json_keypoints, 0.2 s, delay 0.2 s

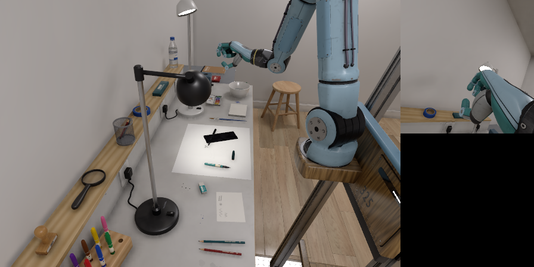R 580 -424 462, 80 -16 -58, 51 -33 79, 12, tips 17 28 106, 17 66 107, 6 43 74, -10 40 66, -22 39 59. Camera 490 653 808, 13 -83 -55, -99 -16 0
{"arm": {"points": [484.2, -405.0, 531.7, 571.9, -418.4, 449.4, 588.1, -429.0, 474.5], "thumb": [16.8, 27.9, 106.4], "index": [17.4, 65.9, 107.5], "middle": [6.1, 43.3, 74.3], "ring": [-9.7, 40.0, 66.1], "little": [-21.5, 39.2, 59.5]}}

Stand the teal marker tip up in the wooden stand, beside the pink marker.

{"arm": {"points": [496.2, -384.3, 486.0, 571.9, -398.7, 392.7, 593.8, -399.2, 416.0], "thumb": [16.8, 27.8, 106.4], "index": [16.7, 66.5, 107.4], "middle": [6.0, 43.3, 74.3], "ring": [-9.8, 40.0, 66.2], "little": [-20.5, 39.3, 59.5]}}
